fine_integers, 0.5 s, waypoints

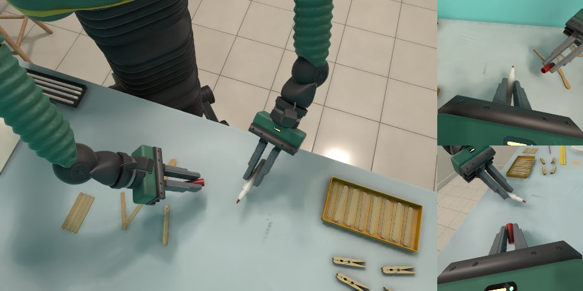R 612 -83 60, 28 68 -68, 95 -32 7, 17. L 665 43 58, 40 -66 -63, -88 -47 -7, 16. Camera 813 -120 747, -34 17 -92, 46 89 -1
61226,-8327,5959,-20521,-15239,-9507,1663,66479,4266,5771,21529,-13381,10685,1648

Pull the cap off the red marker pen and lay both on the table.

61311,-8462,2454,-21271,-14119,-9019,0,67238,4407,2143,22584,-11818,10385,4
